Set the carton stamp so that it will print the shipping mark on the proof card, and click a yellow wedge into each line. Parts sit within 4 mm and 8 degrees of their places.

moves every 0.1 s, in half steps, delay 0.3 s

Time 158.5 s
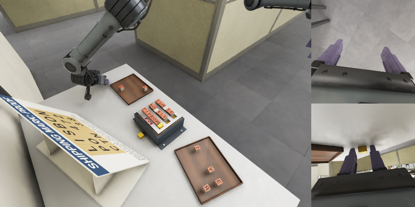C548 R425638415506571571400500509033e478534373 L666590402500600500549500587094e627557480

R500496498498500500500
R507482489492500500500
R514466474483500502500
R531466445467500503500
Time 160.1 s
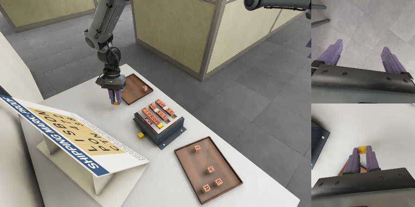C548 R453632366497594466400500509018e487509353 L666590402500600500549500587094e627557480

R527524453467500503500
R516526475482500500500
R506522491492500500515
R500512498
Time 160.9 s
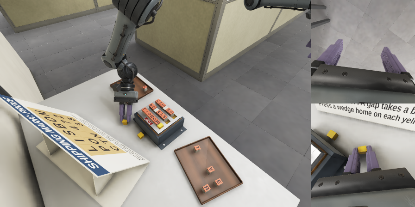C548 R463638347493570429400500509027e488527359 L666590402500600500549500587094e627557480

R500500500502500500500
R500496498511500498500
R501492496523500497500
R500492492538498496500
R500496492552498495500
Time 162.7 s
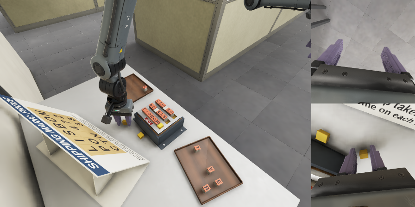C548 R463638344500600500400500509033e492498349 L666590402500600500549500587094e627557480

hold
hold
hold
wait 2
R500496500
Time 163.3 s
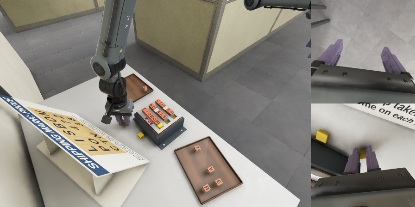C548 R463638344500600500400500509018e492498349 L666590402500600500549500587094e627557480

R502472498500498500500
R509444498500494500500
R530418493500486500500
R556406486500474500500
R583416480500460500500
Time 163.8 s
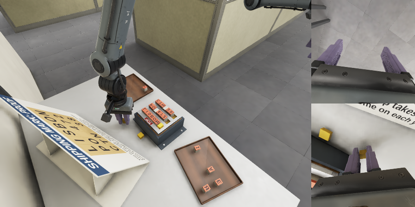C548 R464634344500600500400500508018e492495349 L666590402500600500549500587094e627557480

R601436478502452498500
R612450478502448498500
R614460477500444500500
R610482476500446500500
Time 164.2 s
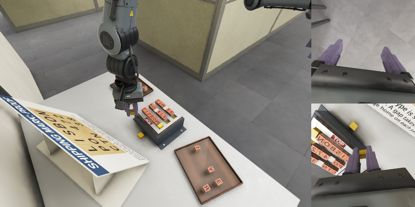C548 R478615341500600499401500484018e495474350 L666590402500600500549500587094e627557480

R601506478500452500500
R569534485500468500500
R534550493500484500500
R513544497500494500500
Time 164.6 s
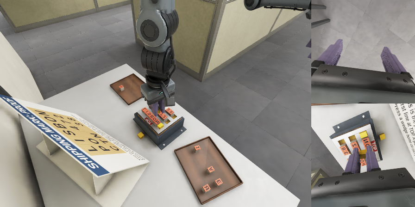C548 R503609335500600500416500446018e501464351 L666590402500600500549500587094e627557480

R502528498
R498512500
hold
R500500500
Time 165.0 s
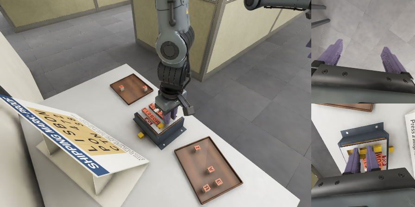C548 R510618334500600500423500436018e500473348 L666590402500600500549500587094e627557480

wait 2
R500504500
R500508502
hold
R498502500
R497500497
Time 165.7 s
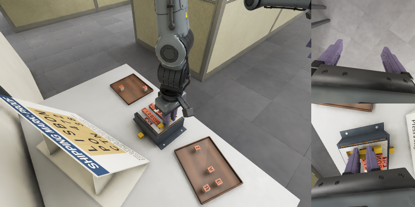C548 R510619334500600500423500436018e500475347 L666590402500600500549500587094e627557480

R496502499
R498504500500498500500
R502506500
R502504500
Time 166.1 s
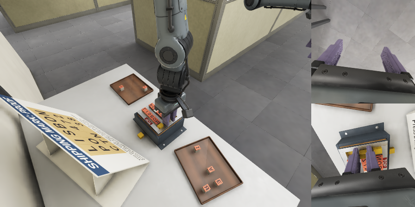C548 R510620334500600500423500436018e500476347 L666590402500600500549500587094e627557480

hold
hold
R500506500
R502512498
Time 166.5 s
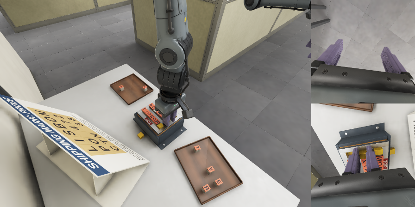C548 R510620334500600500424500436018e500477347 L666590402500600500549500587094e627557480

R502514498
R500518498
R500524500
R502528500
hold
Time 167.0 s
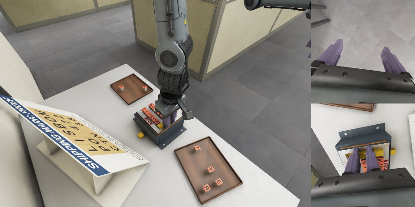C548 R510622334500600501424500436018e499478347 L666590402500600500549500587094e627557480

R502526500
R502514500
R502502500
R500496500
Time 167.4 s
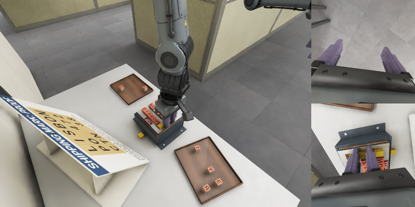C548 R510622334499600501423500436018e499479347 L666590402500600500549500587094e627557480

R500492498
R500492498
hold
hold
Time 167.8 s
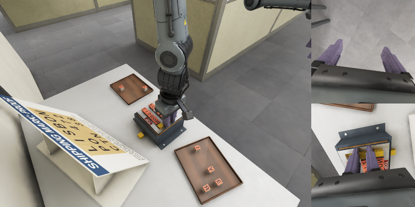C548 R510622334500600500424500435018e499478347 L666590402500600500549500587094e627557480

R500500500
R500504500502502500510
R500504500502502500507
R500502500500500500500
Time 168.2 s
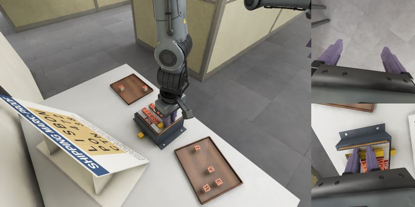C548 R510621334500600499424500435018e499478347 L666590402500600500549500587094e627557480

hold
hold
hold
R500496500
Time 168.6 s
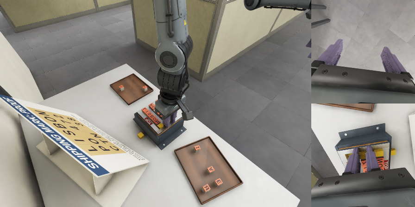C548 R510622334500600500423500436021e499478347 L666590402500600500549500587094e627557480

R498474500500504500500
R492450498500512500508
R473442494500540500500
R451448491500570500500
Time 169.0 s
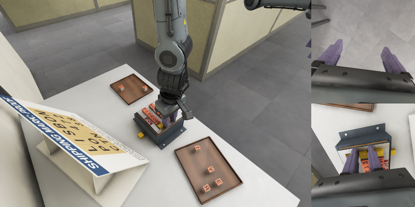C548 R510621334500600500423500436025e499478347 L666590402500600500549500587094e627557480

R437474490500588500500
R433504489500598500500
R433522489502602500500
R433532487500600500500
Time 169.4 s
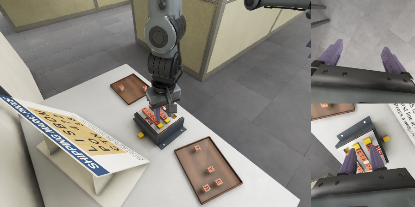C548 R502609332500600500405500470033e500467350 L666590402500600500549500587094e627557480

R437556488500594500500
R445578492500582500500
R466582496500552500500
R486572497500524500500
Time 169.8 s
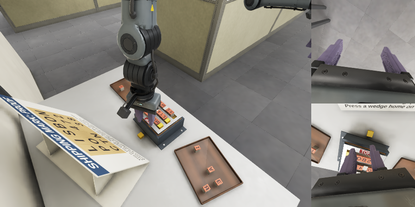C548 R487615329500600500410500544033e495471351 L666590402500600500549500587094e627557480

R497550497500508502500
R498530500
R498514500
R500504500
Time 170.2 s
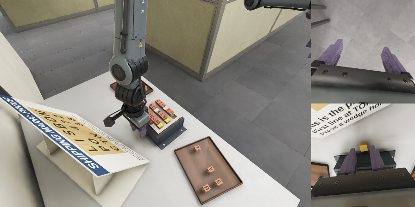C548 R481632329501600501430500572033e493488349 L666590402500600500549500587094e627557480

hold
hold
R500512500500504500500
R500524500500506500500
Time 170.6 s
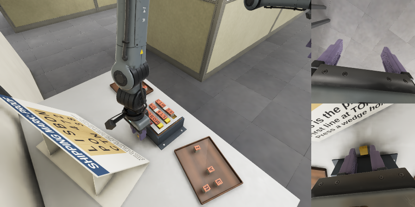C548 R481635328500600500430500572033e493492348 L666590402500600500549500587094e627557480

R502524502
R500516500498500500466
R498510500
hold
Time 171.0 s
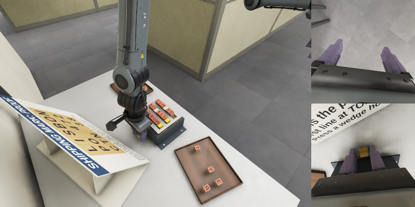C548 R481638329500600500432500574033e493495348 L666590402500600500549500587094e627557480

R500500500
hold
hold
R498498500500502500500
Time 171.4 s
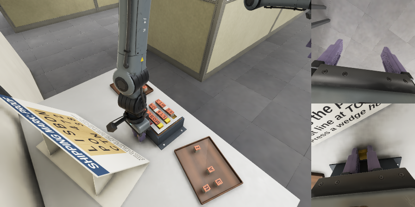C548 R481640329500600500432500573020e493497348 L666590402500600500549500587094e627557480

R488488508500514500500
R471480518500528500500
R447484533500548500500
R430492548502564500500
R436502547500560498500
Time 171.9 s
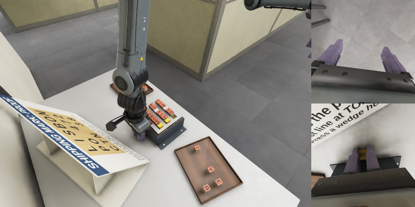C548 R480639329500600500436500577019e493496348 L666590402500600500549500587094e627557480

R454512533500546500500
R476516517500526500500
R492516506500508500514
R498510502
